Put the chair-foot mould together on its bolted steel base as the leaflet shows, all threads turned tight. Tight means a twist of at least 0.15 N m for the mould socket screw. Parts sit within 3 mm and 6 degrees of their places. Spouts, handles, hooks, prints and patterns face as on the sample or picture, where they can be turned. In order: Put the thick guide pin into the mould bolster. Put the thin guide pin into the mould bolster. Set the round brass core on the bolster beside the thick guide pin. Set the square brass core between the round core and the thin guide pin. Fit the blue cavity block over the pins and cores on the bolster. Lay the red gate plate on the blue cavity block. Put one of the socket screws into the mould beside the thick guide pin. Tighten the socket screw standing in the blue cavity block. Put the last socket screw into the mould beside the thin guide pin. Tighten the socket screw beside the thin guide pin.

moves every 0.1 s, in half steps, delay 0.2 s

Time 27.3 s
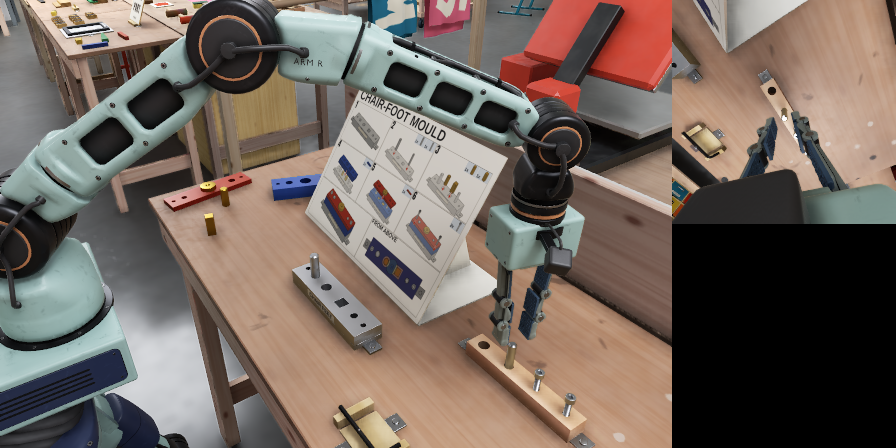C532 R558631391499600500596500526029e475534395

hold
hold
R500518500
R501536499500498500500
R501540499
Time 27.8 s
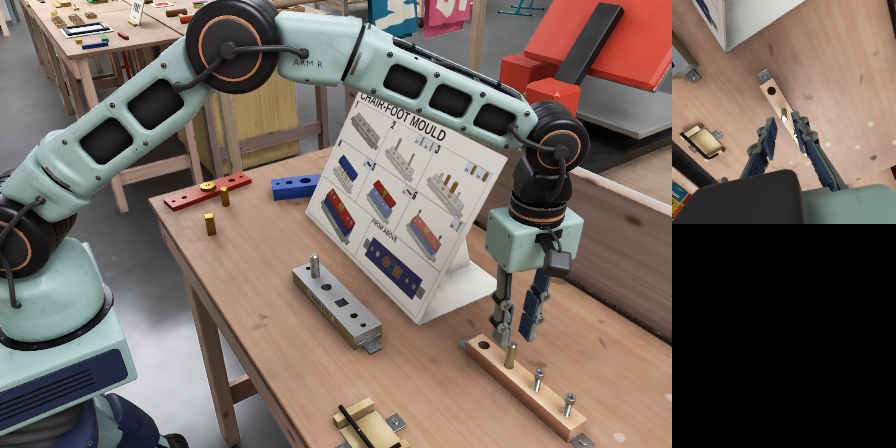C532 R558632391500600500596500527029e475534396

R499534499
R499518501501500499500
R500506500
hold
R500500500500500500471
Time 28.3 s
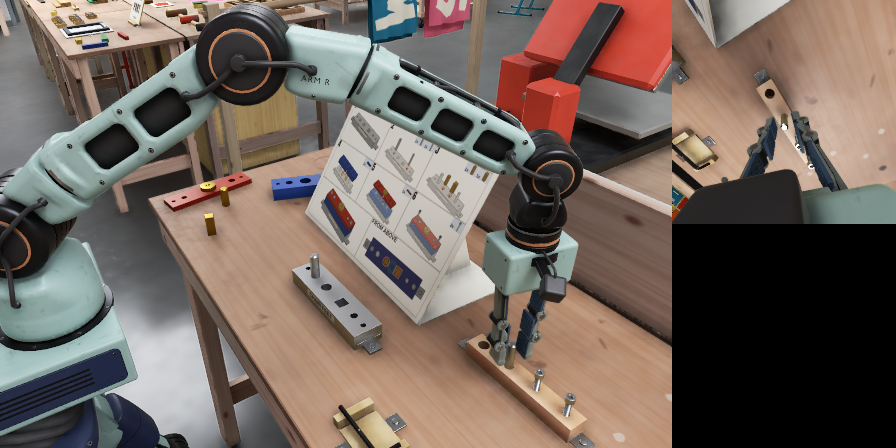C532 R558639391500600500596500527029e477537395

hold
hold
hold
hold
hold
